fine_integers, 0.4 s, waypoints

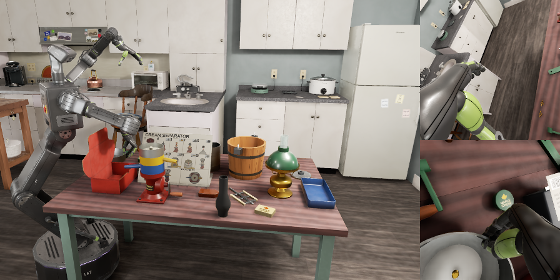R 342 -98 60, -46 5 -88, 88 -9 -47, 0, tips 15 40 124, 21 52 126, 4 51 126, -12 47 121, -28 49 109. L 483 80 610, 0 0 -100, -100 0 0, 96, tips 15 29 113, 21 -122 114, 4 -122 115, -13 -123 111, -29 -119 91. Base. Camera -276 -1942 748, 54 79 -30, 82 -57 1
34200,-9841,6041,-20375,-18390,4555,0,1548,3970,12415,2103,5235,12617,436,5102,12595,-1221,4683,12119,-2778,4873,10938,48293,8017,60987,-22204,22201,-3,9600,1514,2856,11332,2072,-12158,11405,432,-12208,11494,-1253,-12279,11128,-2876,-11867,9061,0,0,0

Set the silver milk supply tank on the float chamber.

34317,-9147,6945,-20325,-18349,4610,0,1671,5868,11618,2035,4017,12126,493,4383,12277,-1221,4674,12118,-2708,4922,10917,48300,8025,60984,-22197,22192,-19,9600,1551,2881,11312,2066,-12156,11409,430,-12201,11494,-1289,-12258,11185,-2854,-11869,9140,-1,1,0
